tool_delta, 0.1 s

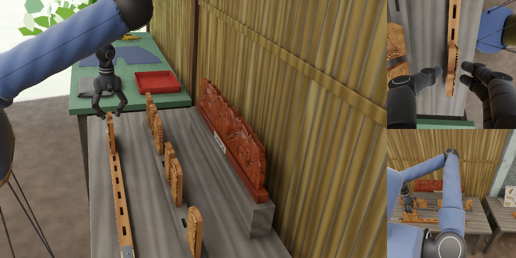R -327 684 1358, 0 100 0, -96 0 -27, 37, tips 0 -30 176, 15 29 178, -15 29 178. Base. Camera 898, 2 48 88, 100 -4 0

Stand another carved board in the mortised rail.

R485467478500500500501t500500500i500500500m500500500 B500500500
